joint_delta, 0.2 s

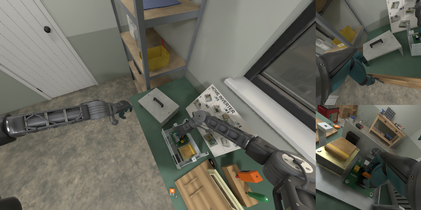R joints 65 33 -99 74 116 -61 -97, 468 -118 63, 0 0 -100, -55 83 -1, 17, tips 15 29 124, 23 63 125, 6 58 123, -10 40 64. L joints 94 74 -115 124 50 -43 48, 478 256 231, 0 0 -100, -94 35 0, 26, tips 15 -18 124, 15 -75 126, 7 -43 74, -10 -41 66. Torso joints 476. Base. Head 11 59. Camera 227 13 825, 51 10 -86, 20 -98 0

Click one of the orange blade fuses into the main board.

R511509500526493497521506t500501500i500500500m499516504r500500501 L500501500500500500499501t500500500m500500500r500500500 B500500500 E500500
